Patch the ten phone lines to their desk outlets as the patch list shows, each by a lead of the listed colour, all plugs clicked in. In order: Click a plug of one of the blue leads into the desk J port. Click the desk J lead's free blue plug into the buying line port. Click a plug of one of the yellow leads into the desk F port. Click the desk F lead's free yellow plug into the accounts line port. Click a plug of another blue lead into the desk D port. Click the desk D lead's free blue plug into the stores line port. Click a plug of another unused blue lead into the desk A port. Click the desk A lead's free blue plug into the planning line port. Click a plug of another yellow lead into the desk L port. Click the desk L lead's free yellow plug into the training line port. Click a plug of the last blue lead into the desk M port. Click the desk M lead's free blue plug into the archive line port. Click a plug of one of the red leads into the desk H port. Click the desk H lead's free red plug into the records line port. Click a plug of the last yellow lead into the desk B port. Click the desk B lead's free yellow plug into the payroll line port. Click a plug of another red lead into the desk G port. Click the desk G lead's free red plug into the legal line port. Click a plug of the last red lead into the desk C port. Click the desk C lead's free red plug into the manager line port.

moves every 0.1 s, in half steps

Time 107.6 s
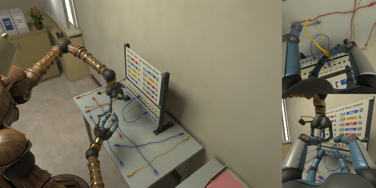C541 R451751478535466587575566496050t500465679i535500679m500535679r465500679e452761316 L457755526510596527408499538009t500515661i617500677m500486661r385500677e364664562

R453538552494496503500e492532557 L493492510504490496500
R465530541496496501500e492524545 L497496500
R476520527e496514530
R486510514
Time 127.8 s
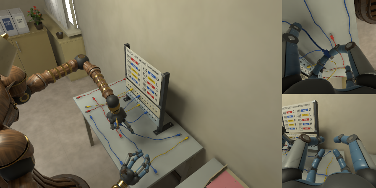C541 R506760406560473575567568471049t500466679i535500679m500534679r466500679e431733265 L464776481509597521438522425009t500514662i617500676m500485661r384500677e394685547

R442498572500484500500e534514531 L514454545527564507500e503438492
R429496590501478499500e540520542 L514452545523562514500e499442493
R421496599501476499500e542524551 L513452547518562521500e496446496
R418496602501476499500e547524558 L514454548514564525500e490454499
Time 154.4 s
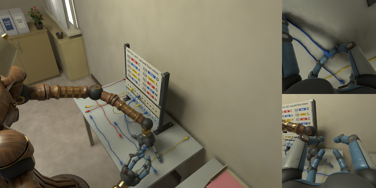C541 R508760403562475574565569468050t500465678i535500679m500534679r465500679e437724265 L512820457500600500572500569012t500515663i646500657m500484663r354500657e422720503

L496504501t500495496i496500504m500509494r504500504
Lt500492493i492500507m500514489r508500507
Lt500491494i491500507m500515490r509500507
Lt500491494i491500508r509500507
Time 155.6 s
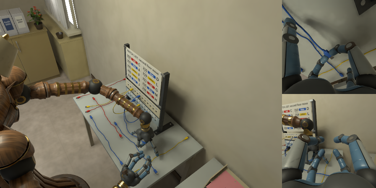C541 R508760403562475574565569468050t500465678i535500679m500534679r465500679e437725265 L509806461501600500572499569009t500514662i630500671m500485662r373500672e420713512

L465402541494490506500r505500503e482452549
R493498507 L458410551493476510500i496500502r506500503e473460552
R486498514497498503500 L450418561492458514500e466472554
R475496528496496507500 L448432566492444520500i495500503r503500501e467478547
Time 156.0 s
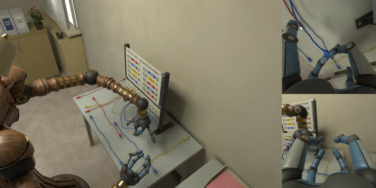C541 R507760405562476574565569468050t500465678i535500679m500534679r465500679e438724266 L500786472496600495558506581009t500514662i624500673m500485662r380500675e412703526

R460496545494494508500 L445448566493438524500i495500502r503500501e469486540
R446498565493492510500e521512521 L446460565494436525500e472492534
R434496581493490513500e530514533 L448460564500436525500i497500501r503500501e473488533
R425496589493488513500e537518542 L448460564506436523500i496500502e472482531
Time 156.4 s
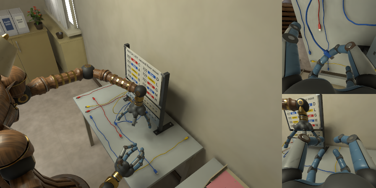C541 R496760418560484579561573469050t500465678i535500679m500534679r465500679e442726269 L489776486484598487511514598009t500514662i619500675m500485662r383500676e404700537

R421496593494488511500e544522552 L446462562511436517500e467474535
R421496593497488508500e547528564 L443462562518438510500
R422496595499488507500e545534571 L443460562525438503500
R422498595501488501500e540546576 L445460561530436493500
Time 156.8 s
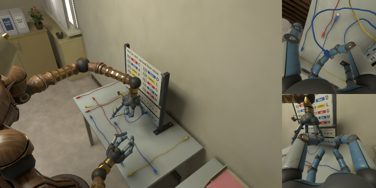C541 R482760437554490583558576471050t500465678i535500679m500534679r465500679e451733282 L479769498482598491469503595009t500514662i616500677m500485662r384500677e394692547

R421498593504488499500e533556583 L443460559533436484500
R422498595507488496500e523562588 L442460558534436480500
R422498595510488490500e516564592 L442462558533436476500
R422500592511488489500e508564593 L450466552528442472500
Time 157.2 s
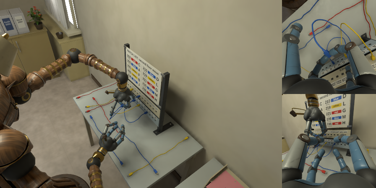C541 R463759461545484588563575481050t500465678i535500679m500534679r465500679e456747302 L466760514499599513422491562009t500514662i616500677m500485662r384500677e378679558

R425500589513488487500e501562592 L456470544524450473500
R435500579511488486500e497552585 L467478530518464479500
R446502565510490487500e497538571 L479486518511478486500
R463500545507492490500e499524552 L489492508506488492500e490506504
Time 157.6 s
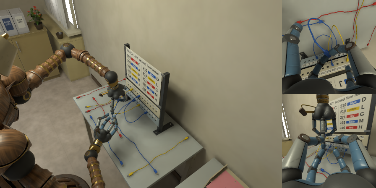C541 R449759480536473589572569493050t500465678i535500679m500534679r465500679e456759320 L460755522510595528407499537009t500514662i616500677m500485662r384500677e368673562

R476498527504496493500e500514534
R487500513503498497500
R494498503
hold
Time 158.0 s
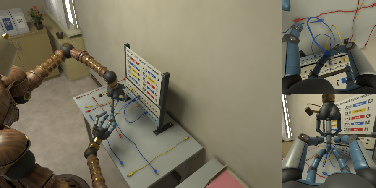C541 R445759484533469589574568496050t500465678i535500679m500534679r465500679e456761325 L459755523511595529406501535009t500514662i616500677m500485662r384500677e367674562

hold
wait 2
R500498497
R501498496 L500498497
R500500494
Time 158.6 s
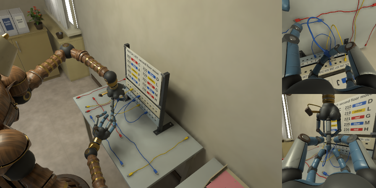C541 R446759484533469589574568496050t500465678i535500679m500534679r465500679e456761325 L460755523511595529406500535009t500514662i616500677m500485662r384500677e367674562

hold
hold
R500496500r501500500 L499500496
R503494511t500505500i496500500m500495500r505500500 L496502487
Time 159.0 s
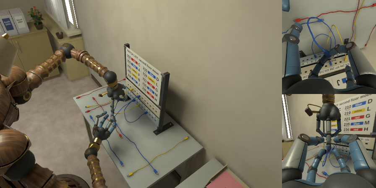C541 R446759484533469589574568496050t500465678i535500679m500534679r465500679e456761324 L460755522511595529406500535009t500514662i616500677m500485662r384500677e368674562

R507490527501500499500t500509500 L492504477
R514488548t500504500i496500500m500495500r505500500 L487508470
R518488561t500504500i495500500m500495500r505500500e511500557 L486510466
R518498561499500499500r505500500 L489510469
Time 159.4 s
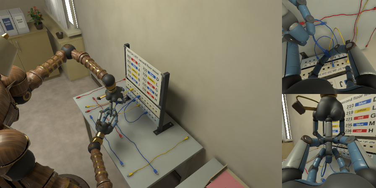C541 R450757495533468589574567496036t500472678i529500679m500528679r472500679e457762333 L457757516511595529406500535009t500514662i616500677m500485662r384500677e370675561

R517508554t500500501i498500500m500499500r501500500 L492506475
R514510542t500503498i494500497m500493497r507500497 L494502483
R511506531t500501500i498500500m500499500r501500500
R507500524t500503499i496500499m500496498r505500498 L497498497
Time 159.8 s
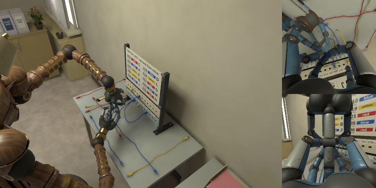C541 R453759505533469589575566496030t500474678i525500678m500524678r476500678e457763342 L456758513511595529406500535009t500514662i616500677m500485662r384500677e371676561

R506496517t500506498i492500497m500492496r508500496
R501496507t500502501i498500501m500497501r503500501
Rt500502502i499500502
Rt500501502i500500503m500501503r500500503
